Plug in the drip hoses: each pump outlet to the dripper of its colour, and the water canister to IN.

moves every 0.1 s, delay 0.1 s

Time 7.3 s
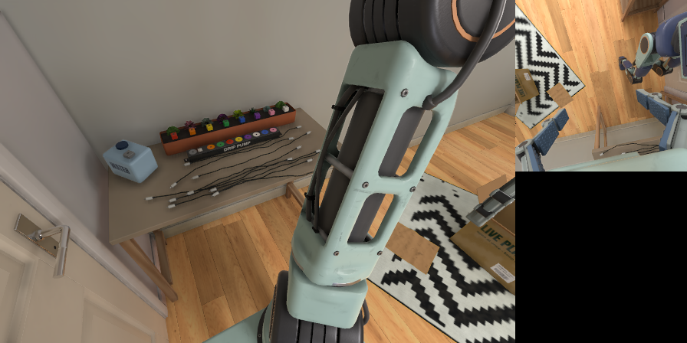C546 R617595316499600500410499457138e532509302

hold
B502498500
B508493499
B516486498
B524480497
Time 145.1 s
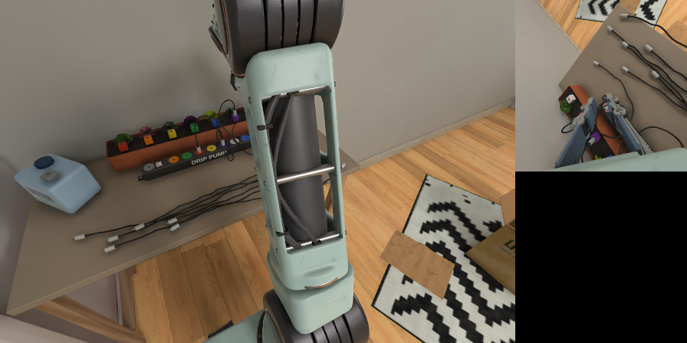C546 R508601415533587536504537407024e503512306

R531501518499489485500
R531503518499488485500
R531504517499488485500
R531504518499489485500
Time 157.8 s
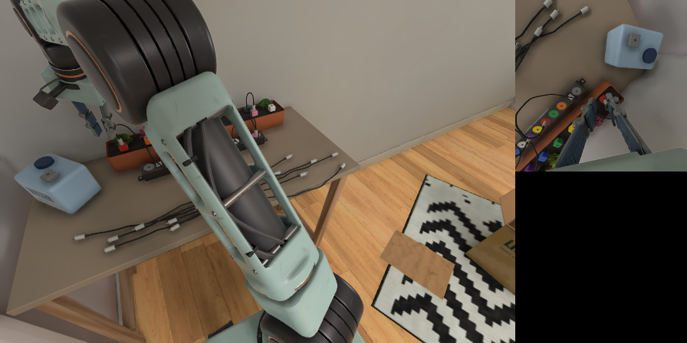C546 R397592375477595519403476502024e477519301

R506497476485509506500
R507499475485509505500
R507502475485510505500
R506503475486510506500
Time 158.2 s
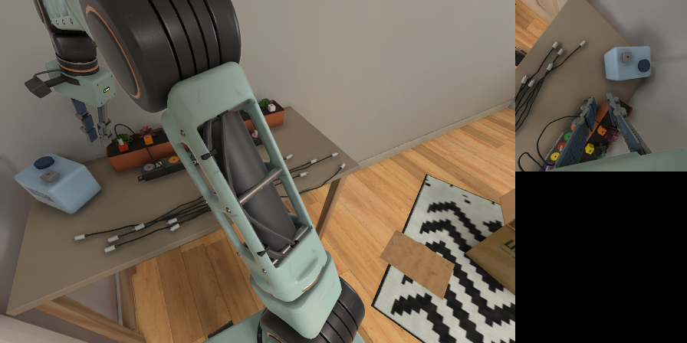C546 R400590365470595501407471523024e482515300

R506504476486509506500
R507506475485509506500
R506508475485509505500
R506509476485510505500
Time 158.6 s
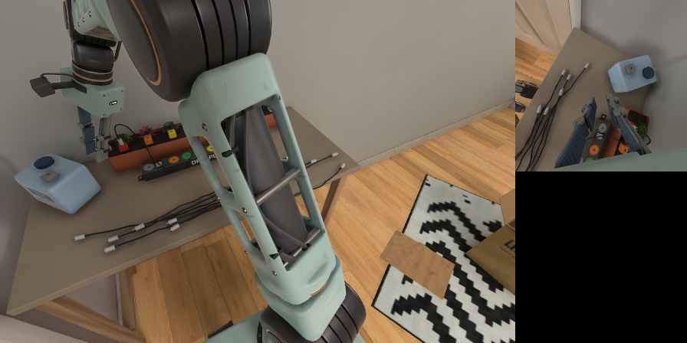C546 R403592354460591486415469543024e488512298

R506510476485510506500
R506511476486509506500
R506512476486509505500
R506515477485509505500
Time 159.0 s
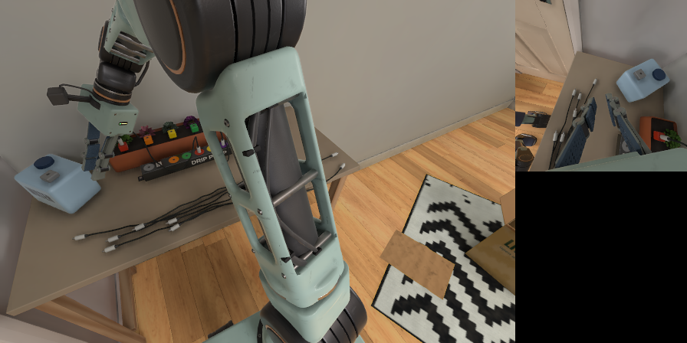C546 R405596343450582474426474561024e493510296

R506517479485509506500
R506519480486510506500
R506521483486510505500
R507524487485509505500e496505510
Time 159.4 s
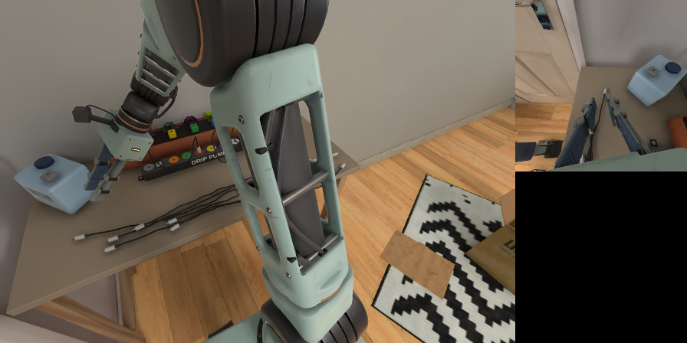C546 R408603333438571466438483577024e497509296

R509527493485509506500
R511527497486509506500
R516530502489507504508
R522537507494504502500
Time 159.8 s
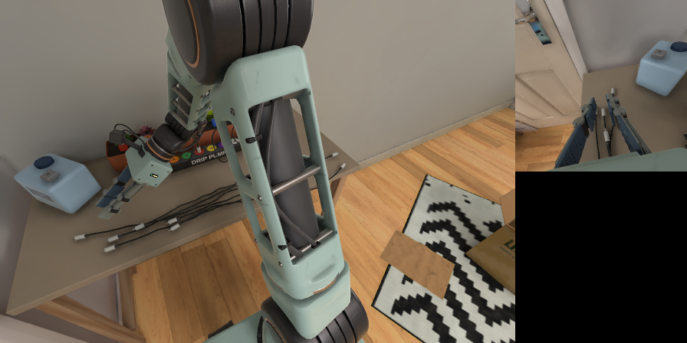C546 R412614330427556462451496587024e495512303

R523536510
R522530510499500500500
R516520507
R507509504
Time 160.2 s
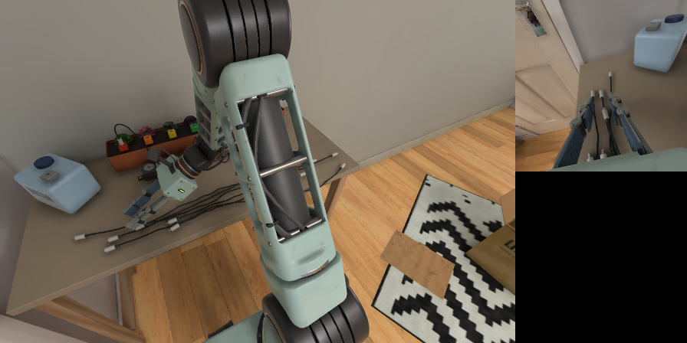C546 R421629333424552461455500589032e494519315

hold
hold
hold
R499503500500495500488
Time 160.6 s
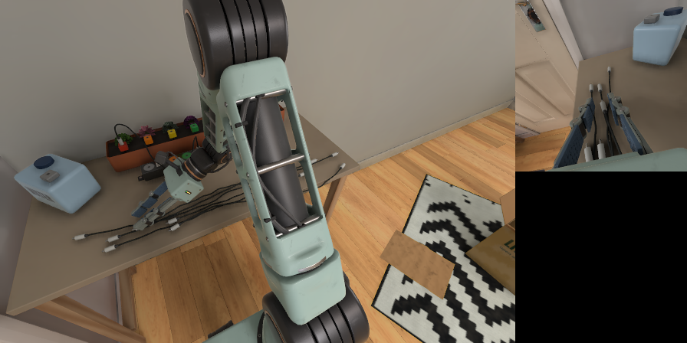C546 R423631334424552461455500589032e494520317

R498507500499490501500
R498510500499493501500
R499511500
R500509500
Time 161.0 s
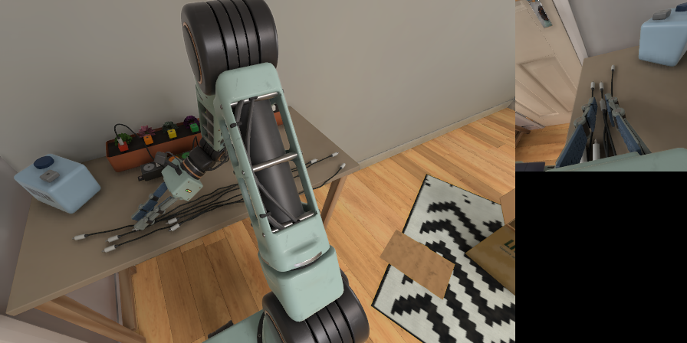C546 R423634334428551454447501584020e491524321

R500506500
R500503500
hold
hold
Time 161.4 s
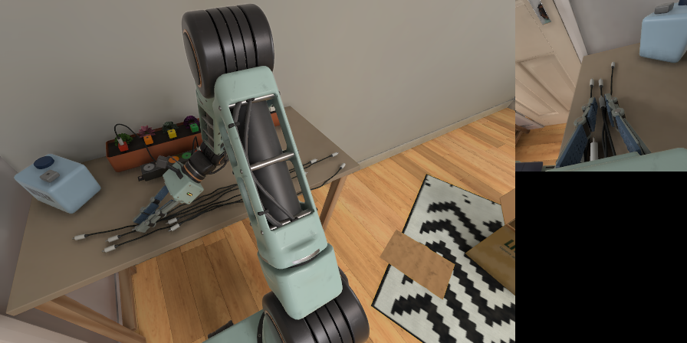C546 R422637334428551454447501585020e491526323

R500500500500500500480
hold
hold
hold
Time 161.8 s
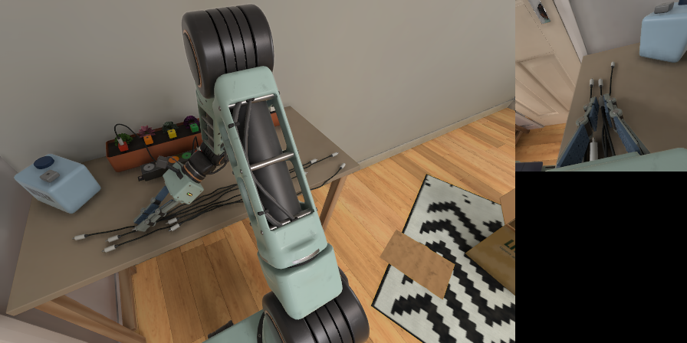C546 R422637334428551454447501585012e491526323

hold
hold
R500490500503498500500
R500481501506496499500
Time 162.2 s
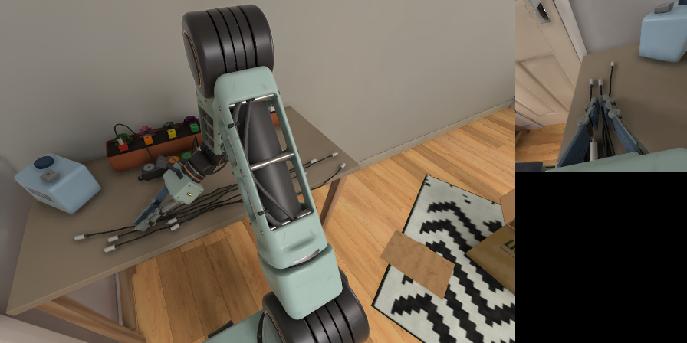C546 R422637334428551454446500584011e491525322

R501476501510493498500
R501474502513490498500
R502474504514489498500
R503475505515488498500
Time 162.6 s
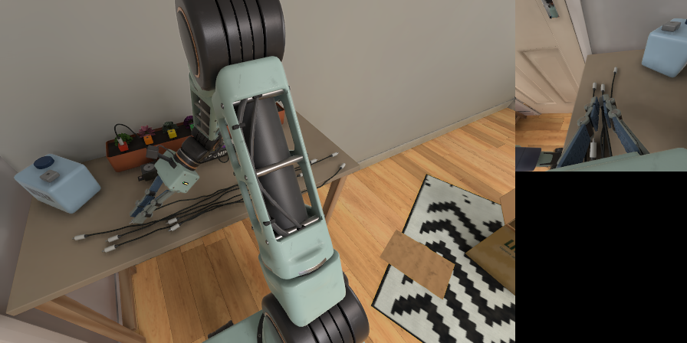C546 R423626335435561455436488576011e493516311

R505475507515488497500
R507476509515489497500
R509479511515489498500
R510481512515489498500
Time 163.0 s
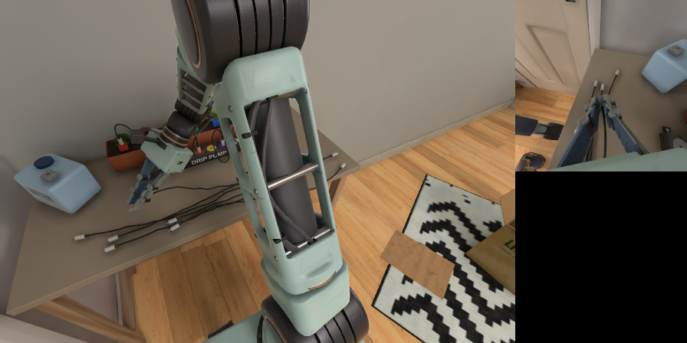C546 R425616338444572459425477562011e496512304

R511483514515489498500
R512486515515489497500
R513490516514489497500
R514492518515489498500
